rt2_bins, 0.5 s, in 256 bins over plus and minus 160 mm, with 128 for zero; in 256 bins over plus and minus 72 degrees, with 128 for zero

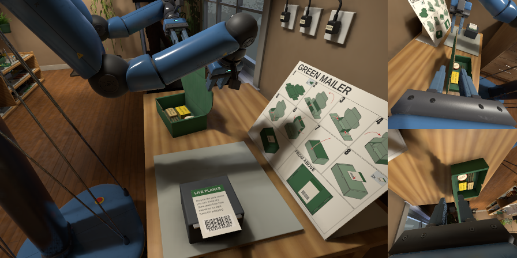R 563 -233 964, 8 57 -82, -99 15 0, 30. L 597 50 1033, -11 -81 -57, -99 12 2, 34. Base. Camera 180 -774 1239, 40 72 -56, 86 -50 -3

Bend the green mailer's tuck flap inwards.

0 130 142 107 127 129 129 175 126 97 106 128 127 129 162 128 128 128
